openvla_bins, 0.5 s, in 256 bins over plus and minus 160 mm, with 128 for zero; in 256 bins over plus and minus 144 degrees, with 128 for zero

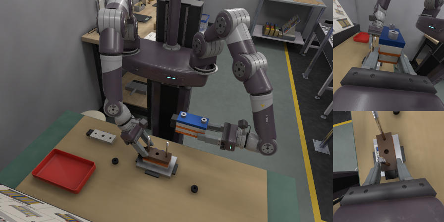R -78 151 861, 50 76 42, -33 62 -71, 45. L 135 76 803, -95 -18 27, 32 -61 72, 52. Base. Camera 784, 6 -74 -66

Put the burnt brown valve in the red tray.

130 94 98 128 128 128 95 128 128 128 128 128 128 113 128 128 128
